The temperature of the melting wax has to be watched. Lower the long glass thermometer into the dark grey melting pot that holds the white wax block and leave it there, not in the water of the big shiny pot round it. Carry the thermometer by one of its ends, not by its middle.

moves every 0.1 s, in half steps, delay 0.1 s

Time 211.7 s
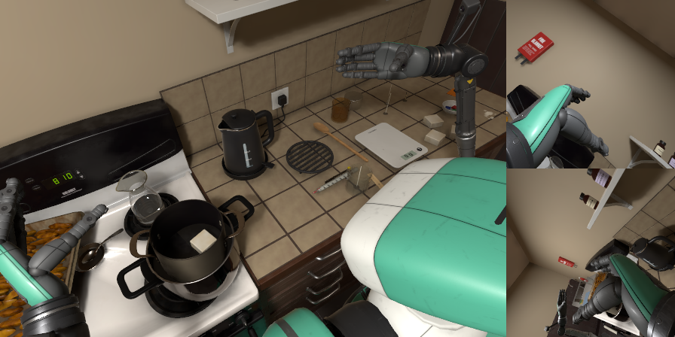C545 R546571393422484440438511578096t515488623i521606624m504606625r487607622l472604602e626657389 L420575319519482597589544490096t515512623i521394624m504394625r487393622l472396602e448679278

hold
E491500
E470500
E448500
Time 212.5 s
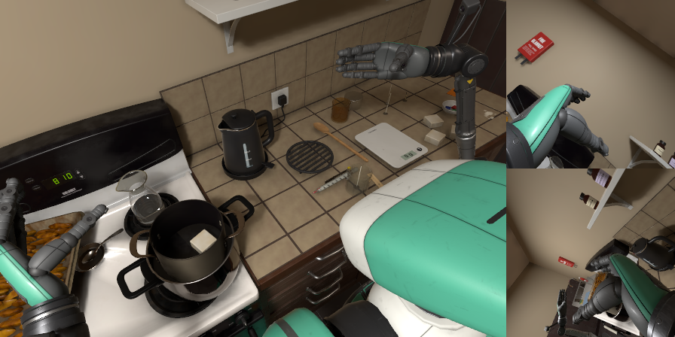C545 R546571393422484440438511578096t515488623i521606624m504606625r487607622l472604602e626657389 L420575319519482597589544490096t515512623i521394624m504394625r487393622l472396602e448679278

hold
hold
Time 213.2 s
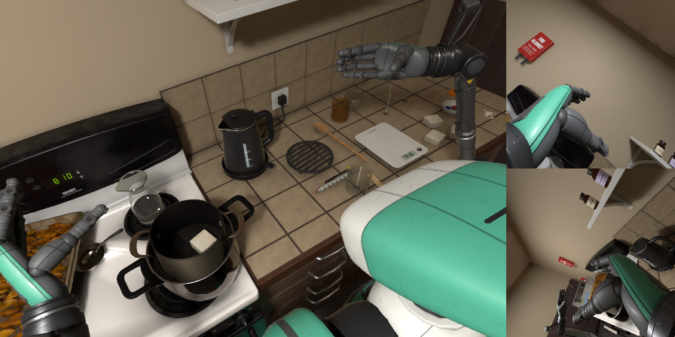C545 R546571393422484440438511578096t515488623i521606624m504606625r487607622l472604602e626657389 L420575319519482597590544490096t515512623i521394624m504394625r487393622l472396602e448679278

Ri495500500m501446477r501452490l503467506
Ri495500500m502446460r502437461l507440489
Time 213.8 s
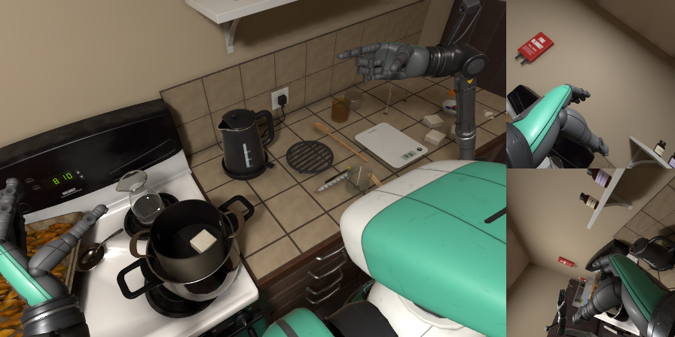C545 R546571393422484440438511578072t515488623i515605624m506544576r489541573l478538567e626657389 L420575319519482597590544490096t515512623i521394624m504394625r487393622l472396602e448679278

Rr501500495l501500497
R501504503t500503501i500491502l501500498
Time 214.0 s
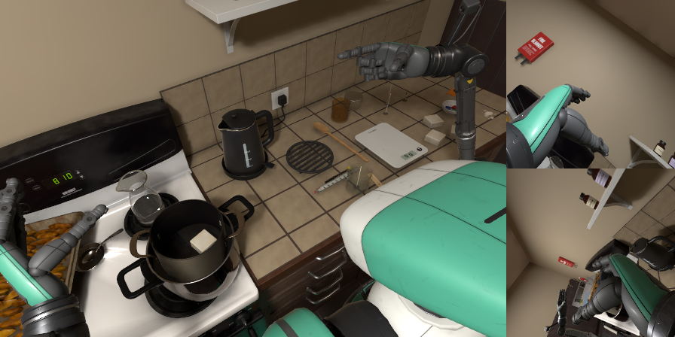C545 R546571393422484440438511578072t515488623i515605624m506544575r490540568l478539562e626657389 L420575319519482597590544490096t515512623i521394624m504394625r487393622l472396602e448679278

R508524511504500497500t500509502i500486502
R515546523506500492500t500511501i500484501
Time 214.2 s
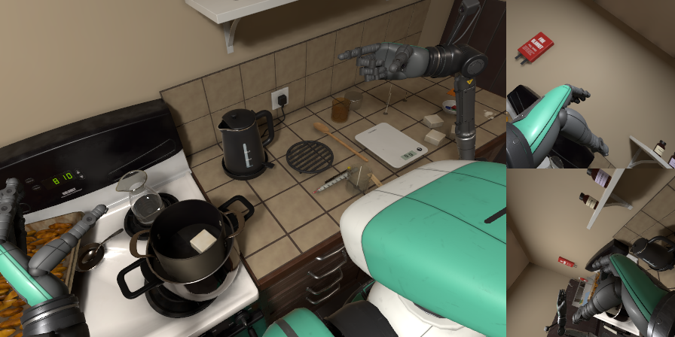C545 R546572394422484440438511578068t515489623i515601625m506544575r491540566l479539561e626657389 L420575319519482597590544490096t515512623i521394624m504394625r487393622l472396602e448679278

R522566536511500488500t500512501i500488500
R526580542514500482500t500510500i500489500
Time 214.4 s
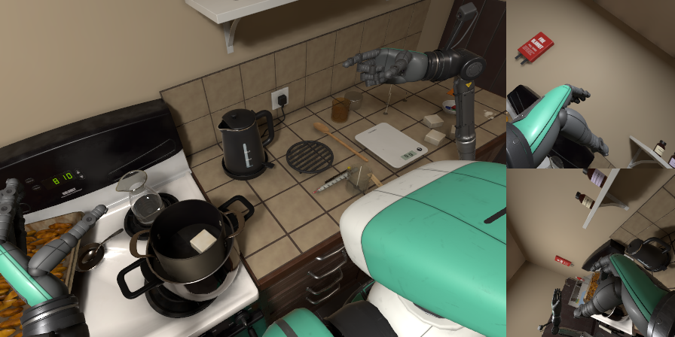C545 R548578397421489440438511578054t515497625i515590626m506544575r491540566l479539560e627660387 L420575319519482597590544490096t515512623i521394624m504394625r487393622l472396602e448679278

R528590546517502480500t500510500i500488500
R529592549521502477500t500510500i500495500
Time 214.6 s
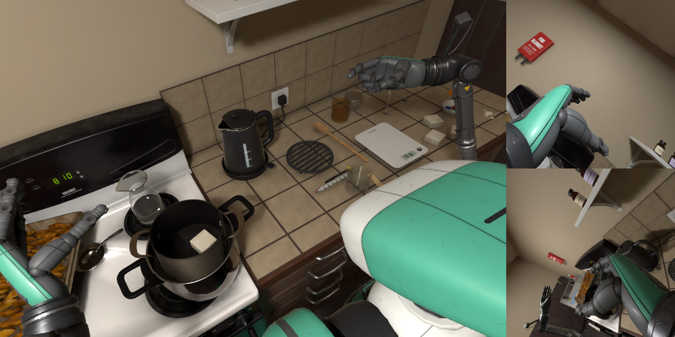C545 R551587401421497439439511579045t515503625i515584626m506544575r491540566l479539560e628663384 L420575319519482597589544490096t515512623i521394624m504394625r487393622l472396602e448679278

R529592549523502473500t500510500i500495500
R527592548524500470500t500509500
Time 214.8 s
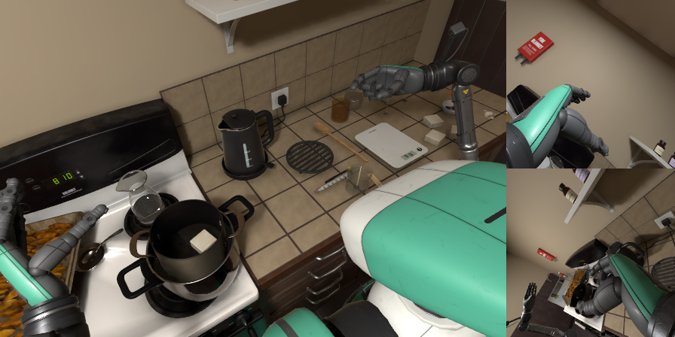C545 R554598406420508440441510580037t515509625i515579626m506544575r491540566l479539560e631666382 L420575319519482597589544490096t515512623i521394624m504394625r487393622l472396602e448679278

R527590548524502470500t500502499i500493499m500500499l500500499
R526588545525502468500t501514498i502481496m500500497r499500497l500500498
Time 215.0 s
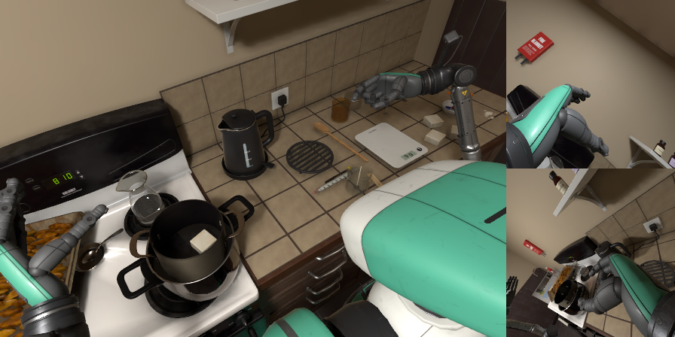C545 R557608411422522441442509581031t515515625i515577626m506544575r491540566l479539560e633667380 L420575319519482597589544490096t515512623i521394624m504394625r487393622l472396602e448679278

R527586543525502468500t500501500i499500500m501500500r499500500l500500499
R526586542527500469500t500508499i500497500m501500500e515502488
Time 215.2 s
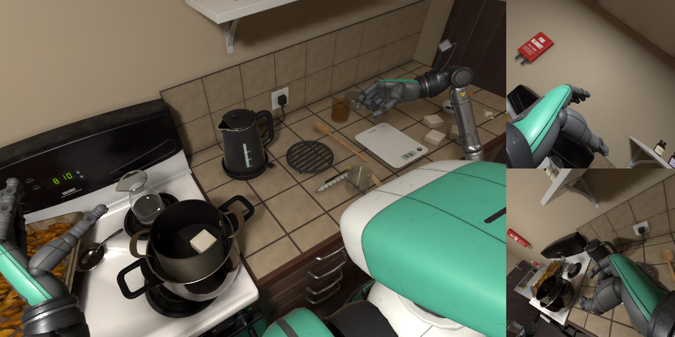C545 R560618416425536445444508582021t516520624i516567624m506544573r490540565l479539559e635667378 L420575319519482597589544490096t515512623i521394624m504394625r487393622l472396602e448679278

R525588544526502471500t499496501i499510502m500500501l500500501
R524588546524502470500r500500501
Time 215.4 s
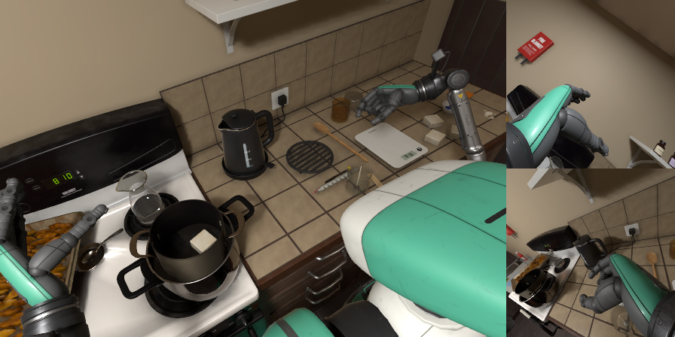C545 R563627421429548449444506583021t515521624i515571625m507544574r490540566l479539559e637667377 L420575319519482597589544490096t515512623i521394624m504394625r487393622l472396602e448679278

R525590544524502470500
R525592544524502470500
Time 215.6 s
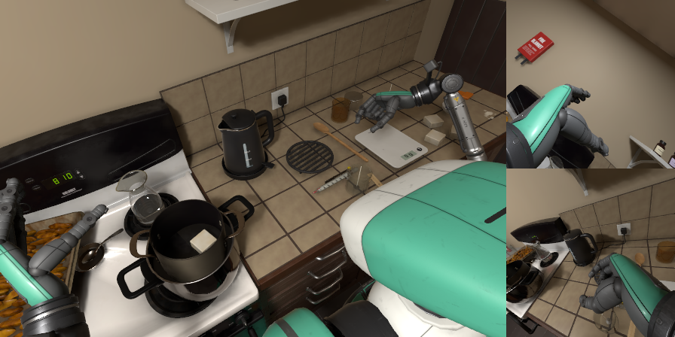C545 R566637426435560454446506584026t515518625i515575626m506544574r490540566l479539560e639668375 L420575319519482597589544490096t515512623i521394624m504394625r487393622l472396602e448679278

R525594544524502470500
R525594544524502472500
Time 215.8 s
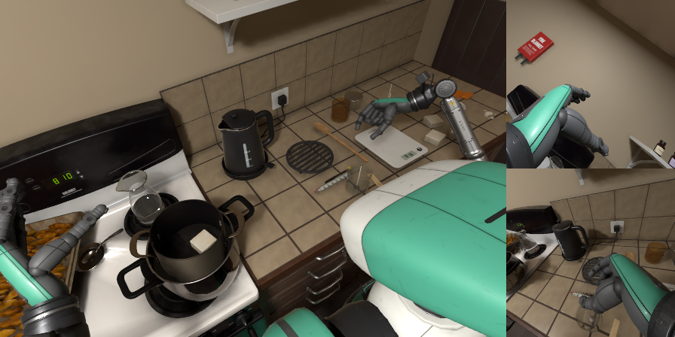C545 R569648431442570460447504584027t515517625i515576626m506544574r490540566l479539560e641668373 L420575319519482597589544490096t515512623i521394624m504394625r487393622l472396602e448679278

R523596543522502475500e507516481
R522598540519502481500e503522481
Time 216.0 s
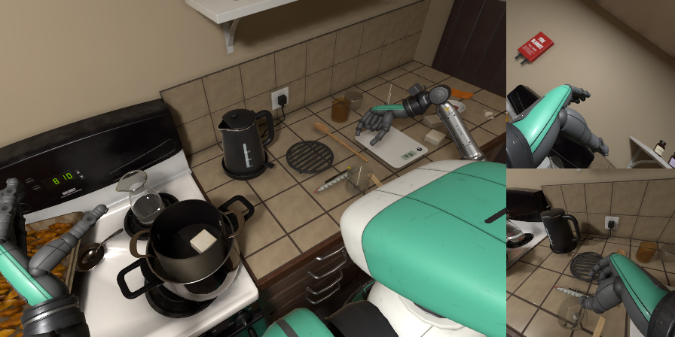C545 R572658435449579466447502585027t515517625i515576626m506544574r490540566l479539560e643668372 L420575319519482597590544490096t515512623i521394624m504394625r487393622l472396602e448679278

R518596536515502483500e501522480
R514588530512500486500e501518480
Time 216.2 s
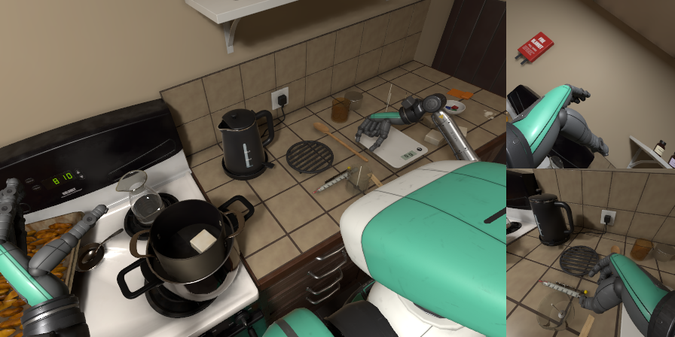C545 R574669440454584471448501585027t515517625i515576626m506544574r490540566l479539560e643671370 L420575319519482597590543490096t515512623i521394624m504394625r487393622l472396602e448679278

R509572518506500492500e497516483 L501498498
R503556511e498516486
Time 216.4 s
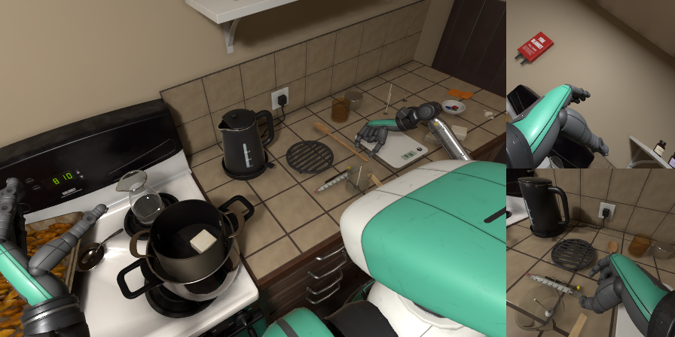C545 R576678443458587474447500585027t515517625i515576626m506544574r490540566l479539560e643672368 L420575319519482597589544490096t515512623i521394624m504394625r487393622l472396602e448679278

R500530504e499510493
Re499506497
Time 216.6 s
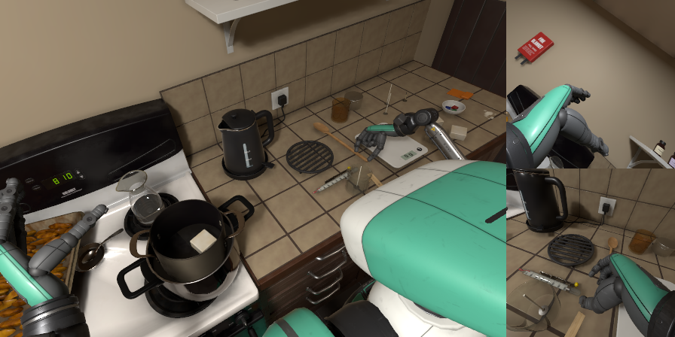C545 R576683444459587474448500585027t515517625i515576626m506544574r490540566l479539560e643674366 L421575319519482597589544490096t515512623i521394624m504394625r487393622l472396602e448679278

hold
hold
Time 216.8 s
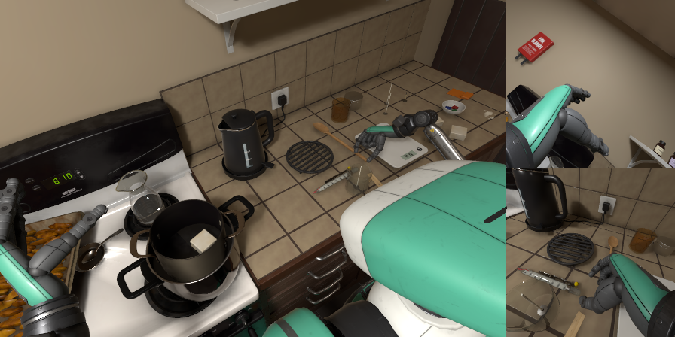C545 R576683444459587474448500585027t515517625i515576626m506544574r490540566l479539560e642675366 L420575319519482597590543490096t515512623i521394624m504394625r487393622l472396602e448679278

hold
R498500499
R487510495
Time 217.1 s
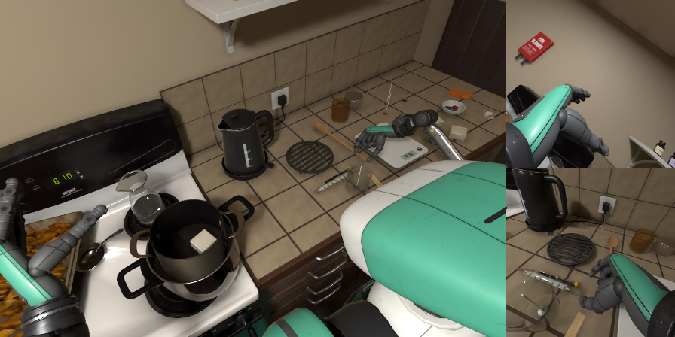C545 R576683444458587475448500585027t515517625i515576626m506544574r490540566l479539560e642675366 L421575319519482597589544490096t515512623i521394624m504394625r487393622l472396602e448679278

R475522492
R468530488500498500500
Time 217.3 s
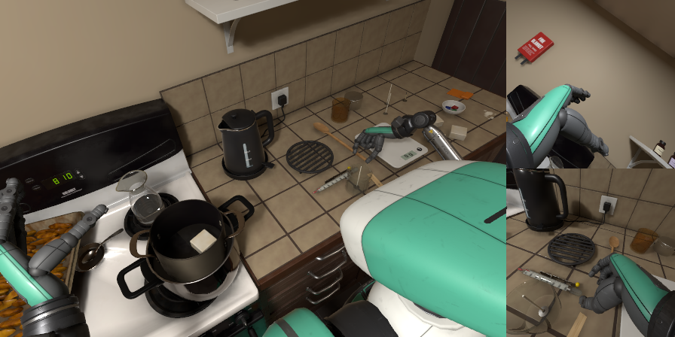C545 R574684443459587474448500585027t515517625i515576626m506544574r490540566l479539560e642675366 L421575319519482597589544490096t515512623i521394624m504394625r487393622l472396602e448679278

R469532486
R474532489500498500500
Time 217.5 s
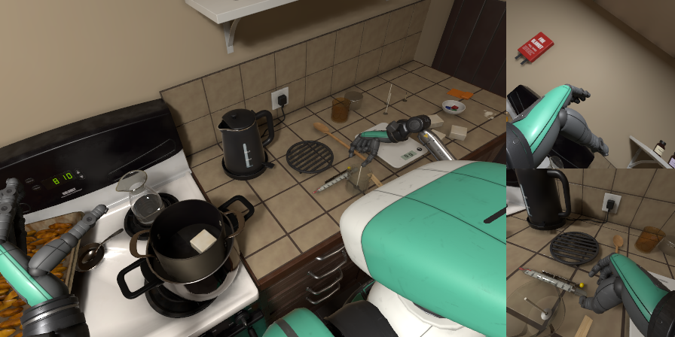C545 R571688442459587474447500585027t515517625i515576626m506544574r490540566l479539560e641676365 L420575319519482597590543490096t515512623i521394624m504394625r487393622l472396602e448679278

R481532493
R488528494
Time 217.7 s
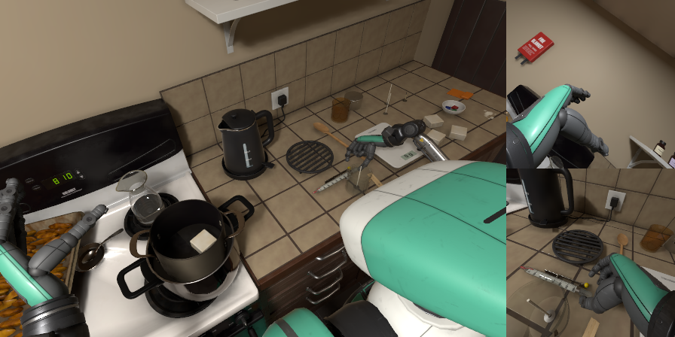C545 R568691441459587474446500584027t515517625i515576626m506544574r490540566l479539560e641678364 L420575319519482597590543490096t515512623i521394624m504394625r487393622l472396602e448679278

R490524493
R494518495
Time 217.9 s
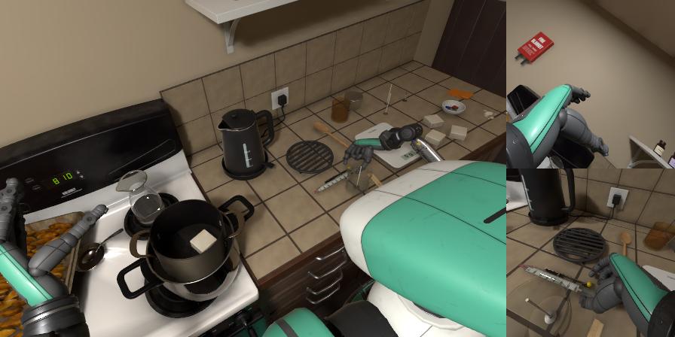C545 R567694440459587474446500584027t515517625i515576626m506544574r490540566l479539560e640679364 L420575319519482597590543490096t515512623i521394624m504394625r487393622l472396602e448679278

R496514500
R494508508
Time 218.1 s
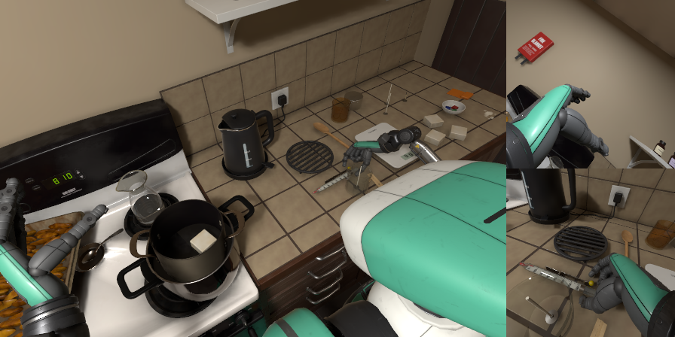C545 R566696440459587474446500584027t515517625i515576626m506544574r490540566l479539560e640680363 L421575319519482597590544490096t515512623i521394624m504394625r487393622l472396602e448679278

R490502515e483504511
R487502516
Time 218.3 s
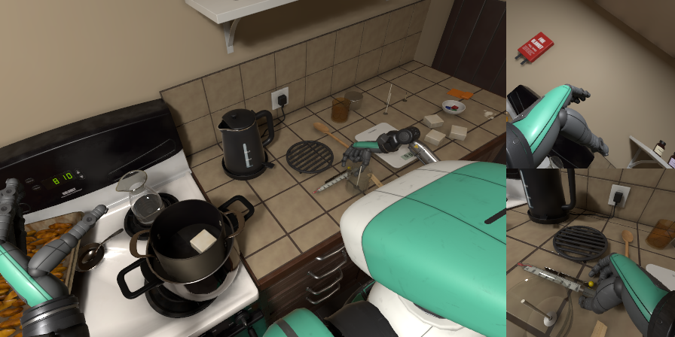C545 R566696441459587474446500584028t516516625i515576626m506544574r490540566l479539560e640680363 L421575319519482597589544490096t515512623i521394624m504394625r487393622l472396602e448679278

R488502514
R487502503502496501500t499502499
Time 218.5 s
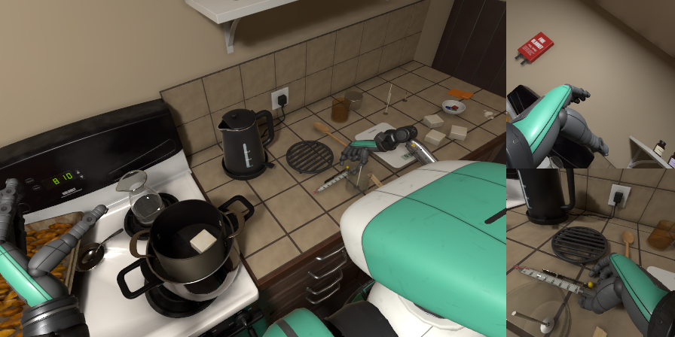C545 R565697442459587473446500584029t516516625i515576626m506544574r490540566l479539560e637680365 L420575319519482597590544490096t515512623i521394624m504394625r487393622l472396602e448679278

R488502489502494501500
R486502484500494500500
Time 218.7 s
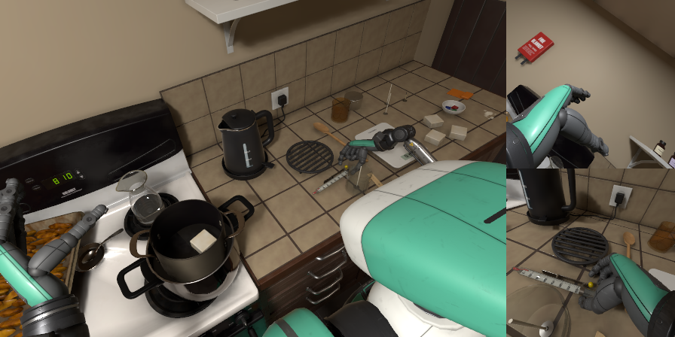C545 R563697442459587473445500583028t516517624i515576626m506544574r490540566l479539560e637680366 L420575319519482597590544490096t515512623i521394624m504394625r487393622l472396602e448679278

R483504485500494500500t499501500
R488504489
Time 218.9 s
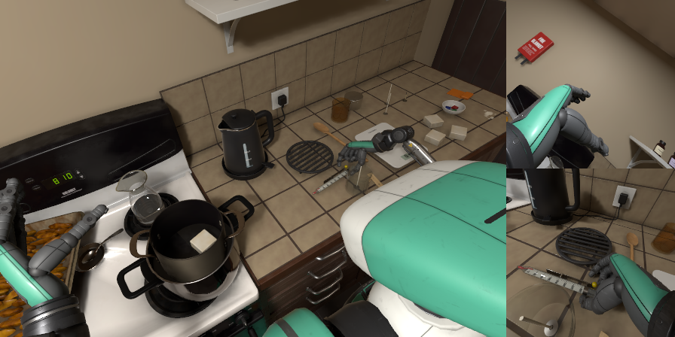C545 R562697441460587472443500582026t515518624i515576626m506544574r490540566l479539560e637680366 L421575319519482597589544490096t515512623i521394624m504394625r487393622l472396602e448679278

Rt499500500
Rt499499500
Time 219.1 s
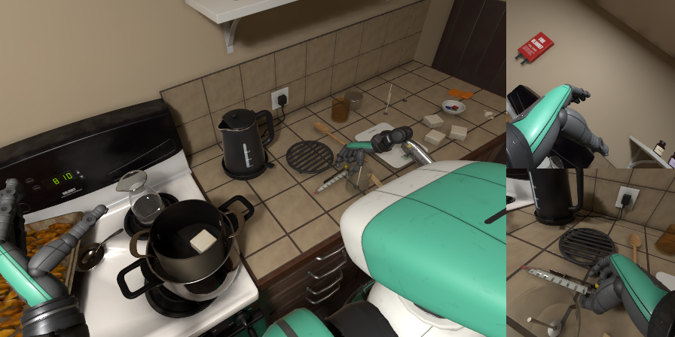C545 R561697440460587472442500582026t515519624i515576626m506544574r490540566l479539560e636680366 L420575319519482597590544490096t515512623i521394624m504394625r487393622l472396602e448679278

hold
Rt499501501i499497500
R500502496t500503501i500495500
R503502490i500494500
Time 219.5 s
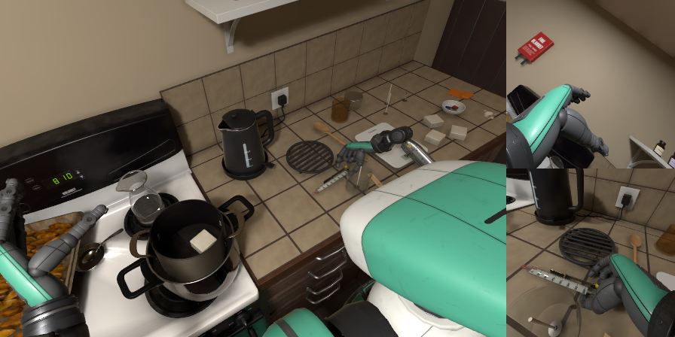C545 R561697440460587472442500582025t515519624i515575626m506544574r490540566l479539560e636680366 L421575319519482597590544490096t515512623i521394624m504394625r487393622l472396602e448679278

R503504490t500504500i500494500
R502504492t500504500i500494500
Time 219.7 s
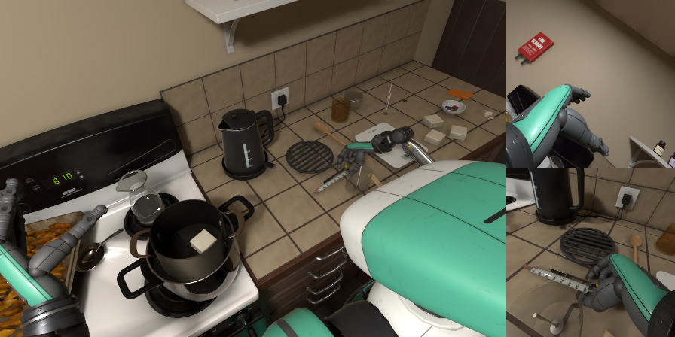C545 R561697439460587472442500582019t516523624i515571626m506544574r490540566l479539560e637680365 L421575319519482597590543490096t515512623i521394624m504394625r487393622l472396602e448679278

Rt499504500i500494500
Ri500494500
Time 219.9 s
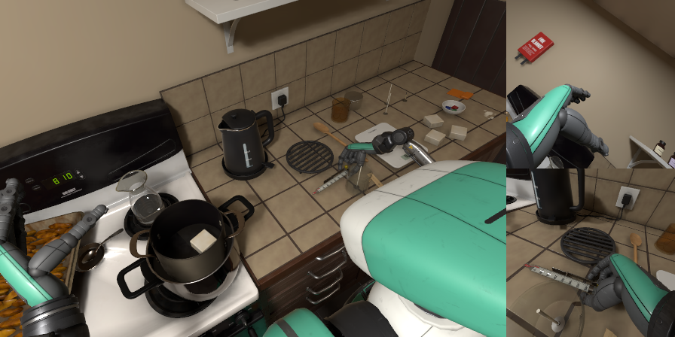C545 R561697438460587472442500582016t516525624i515568626m506544574r490540566l479539560e637680364 L421575319519482597589544490096t515512623i521394624m504394625r487393622l472396602e448679278

Rt499504500i500494500
Rt499505500i500493500
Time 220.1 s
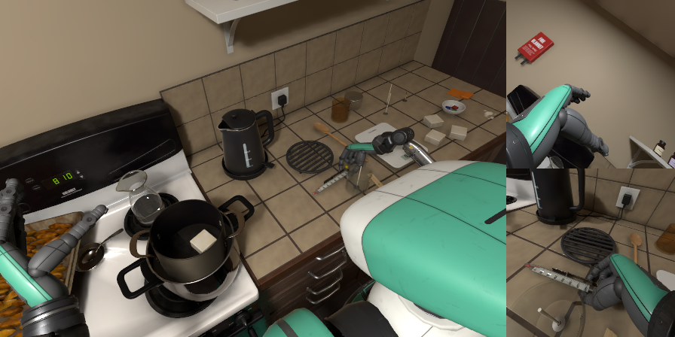C545 R561697438460587472442500582014t516526625i515565626m506544574r490540566l479539560e638680364 L421575319519482597589544490096t515512623i521394624m504394625r487393622l472396602e448679278

Rt500508498i501491497r500500499
Rt501522493i503478491m500500498r500500497l501501498
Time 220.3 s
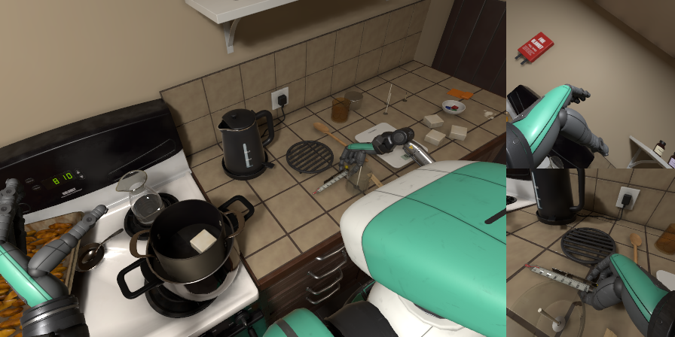C545 R561696438460587472442500582013t516526625i515564627m506544574r490540566l479539560e638680364 L421575319519482597589544490096t515512623i521394624m504394625r487393622l472396602e448679278

Rt503535485i506467483m500500497l501500497
Rt504538483i507466482r500500497
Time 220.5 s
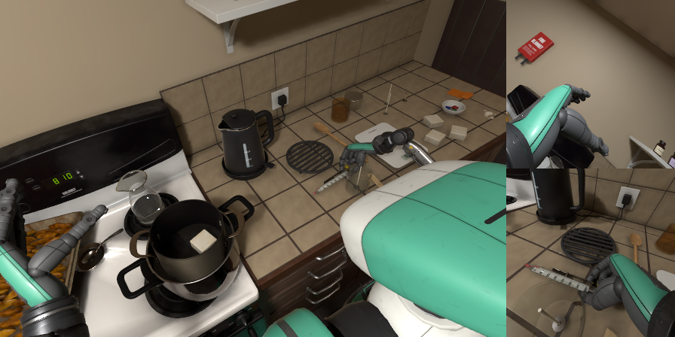C545 R561697438460587472442500582011t516526625i515561625m506544573r490540565l479539559e638680364 L421575319519482597589544490096t515512623i521394624m504394625r487393622l472396602e448679278

Rt504539483m500500497r500500497l501500497
R500500500t503538483m500500497r500500497
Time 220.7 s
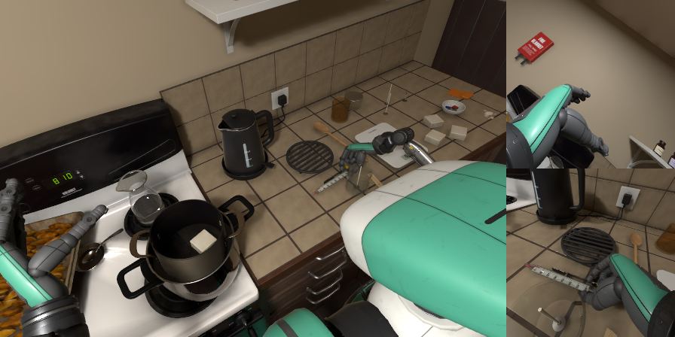C545 R561697438460587472442500582010t516528624i516561625m506544571r490540563l479539557e638680364 L421575319519482597589544490096t515512623i521394624m504394625r487393622l472396602e448679278

R499486502i507466482m500500497r500500497l501500498
R498468504m500500497r500501497l500500498
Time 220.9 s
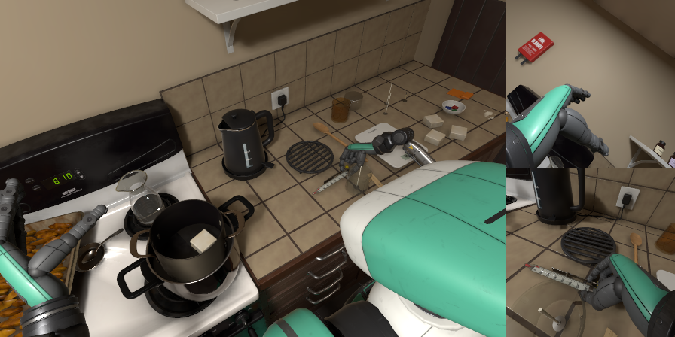C545 R561697438460587472442500582010t516528624i516562625m506544569r490540561l479539555e638680364 L421575319519482597590544490096t515512623i521394624m504394625r487393622l472396602e448679278

R494444504t503531488i505472488m500500497l500500498e494486521
R488426501t503523492i504479492m500500497r500501497l500500498e490480529
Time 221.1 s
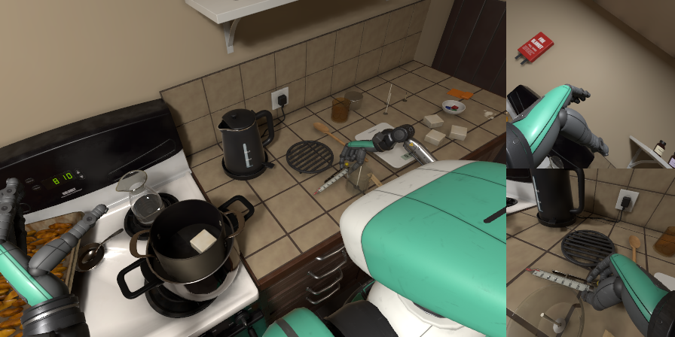C545 R561693438460587472442500582010t515528624i515561625m506544568r490540559l479539554e638679365 L420575319519482597590543490096t515512623i521394624m504394625r487393622l472396602e448679278

R481408497t503518495i503484495m500500497r500501497l500501498e488474537
R477396493500498500500i502483494m500500497e486466545
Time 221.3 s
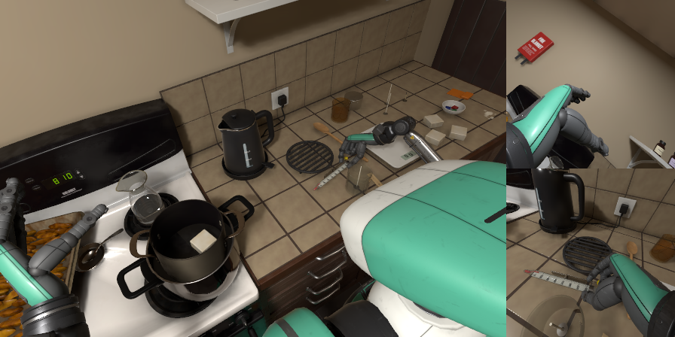C545 R560684439460587472442500582010t515528624i517562626m506544566r490541558l479539553e637678368 L421575319519482597589544490096t515512623i521394624m504394625r487393622l472396602e448679278

R471392490l500501499e481464546
R469390486m500501498r500501499l500501499e475462548
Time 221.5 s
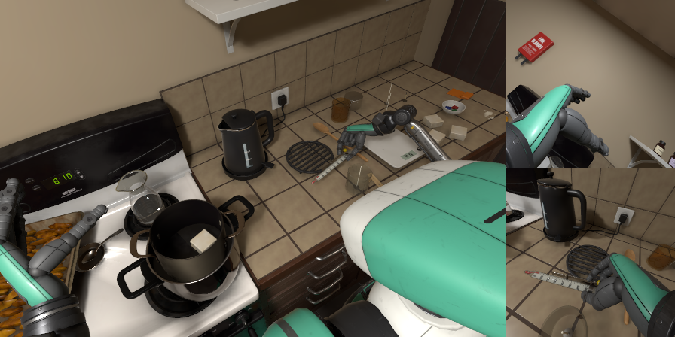C545 R557673438461587472442500581011t515527624i516562626m506544564r490541557l478540552e635674372 L421575319519482597590543490096t515512623i521394624m504394625r487393622l472396602e448679278

R466390483502498501500t503521493i503481493r500502499l500501499e472460546
R465392480504496500500t503525492i504478492e466460545
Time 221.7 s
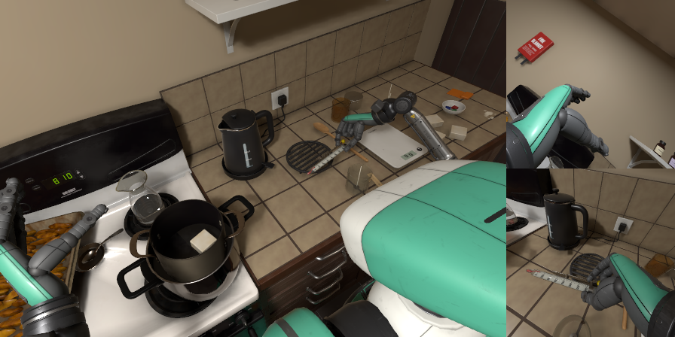C545 R553662436461588472442500581011t515527624i515562625m506545563r490542556l478541551e633670378 L421575319519482597590544490096t515512623i521394624m504394625r487393622l472396602e448679278

R462392478508492502500t504528490i505474489e461456545
R458396476510490503500t504531488i504471487e456456543
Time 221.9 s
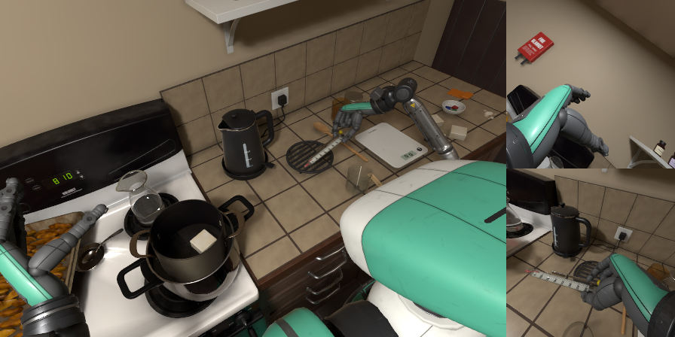C545 R550650434461588473440498580011t515528624i517562626m506545562r490543556l478541551e630666382 L421575319519482597590544490096t515512623i521394624m504394625r487393622l472396602e448679278

R451400473511490501500t505534485i506468484e450456540
R445406467513490502500t505538483i507465482e445454537
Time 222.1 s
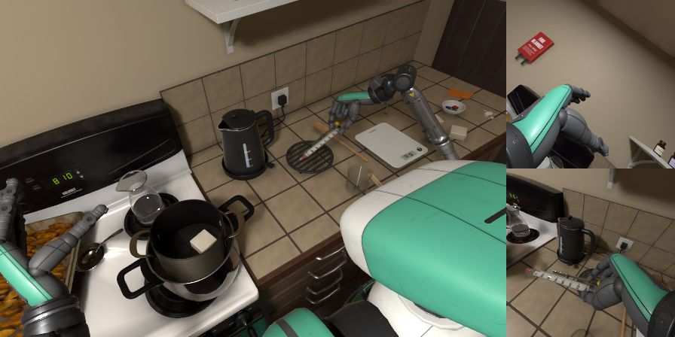C545 R545640432462589475437495578011t515528624i516562625m506545562r490543556l478541551e625661387 L421575319519482597590543490096t515512623i521394624m504394625r487393622l472396602e448679278

R435416460514488503500e441458533
R427426454514486503500e436460528
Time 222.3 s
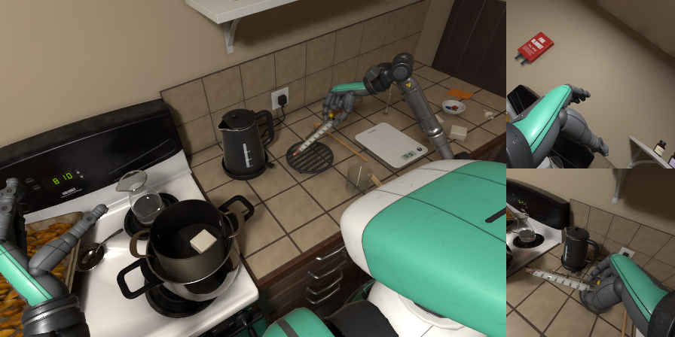C545 R539630429462590478434491575010t515528624i515562625m506545562r490543556l478541551e619656391 L421575319519482597590544490096t515512623i521394624m504394625r487393622l472396602e448679278

R418438449515486501500e434464523
R413452446515486501500e433468517
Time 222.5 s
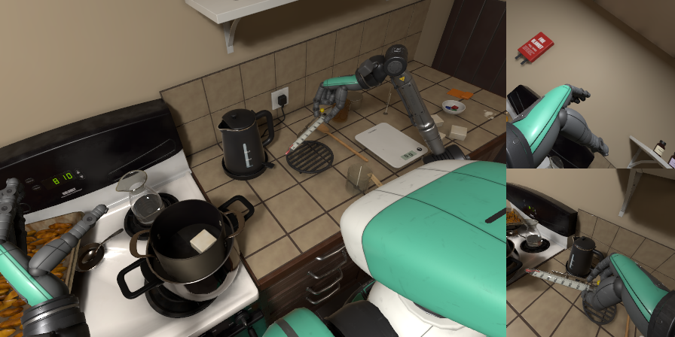C545 R531623424463591481431487571010t515528624i516562625m506545562r490543556l478541551e613652394 L421575319519482597590543490096t515512623i521394624m504394625r487393622l472396602e448679278

R408466442517486502500e434476511
R405476440516484504500e436482506
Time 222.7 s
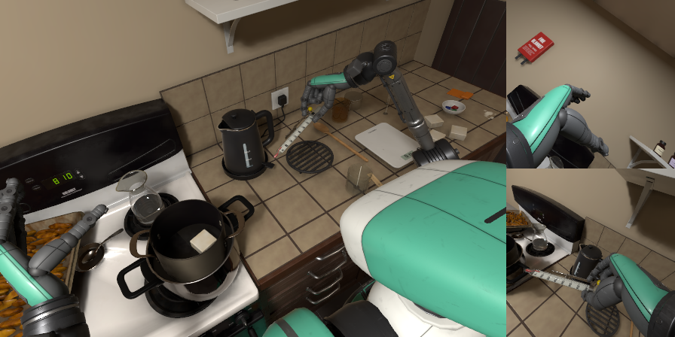C545 R522619418464592484427483566010t515528624i516562625m506545562r490543556l478541551e606648396 L420575319519482597590543490096t515512623i521394624m504394625r487393622l472396602e448679278

R405486440516484504500t505534485i506468484e436486501
R405492440516486504500t505528489i505473488l500501500e437488497
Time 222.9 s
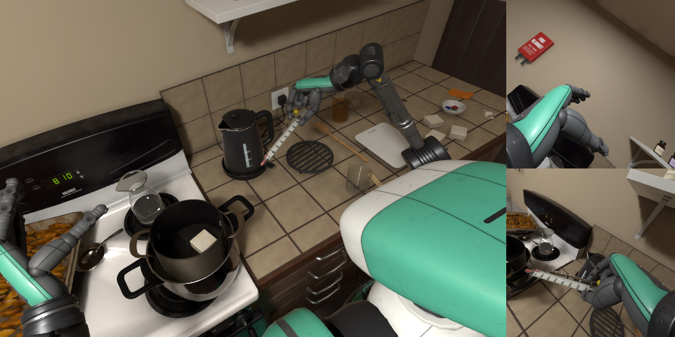C545 R511616412464593488423478561010t515528624i516562625m506545562r490543556l478541551e599646397 L420575319519482597590543490096t515512623i521394624m504394625r487393622l472396602e448679278

R404494437517486502500t505532487i506469486e436486494
R404494437517486502500t504525491i505476490e435484491
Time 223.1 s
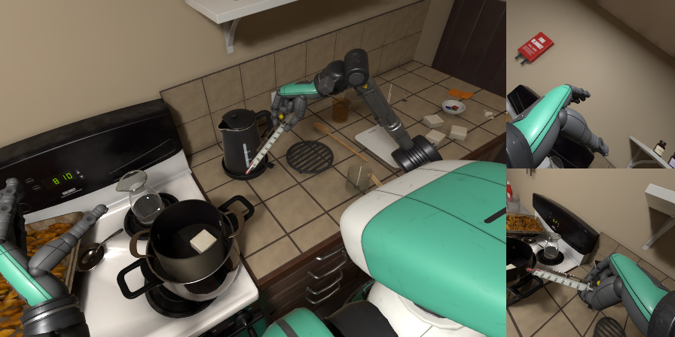C545 R501616406464593492421475555010t516528624i515562625m506545562r490543556l478542551e592645397 L420575319519482597590543490096t515512623i521394624m504394625r487393622l472396602e448679278

R404496437516486504500t503525491e434484489
R404494437514486503500t503529489i502472487e434482484
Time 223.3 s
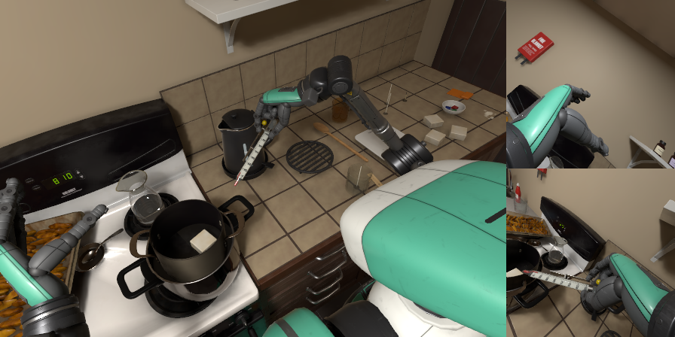C545 R491616400465593495418471549010t515529624i525562626m506545562r490543556l478542551e585642396 L420575319519482597590543490096t515512623i521394624m504394625r487393622l472396602e448679278

R403494439514488503500t508531487i492470484e442468486
R405494440514488503500t514532485i493467481e458446490
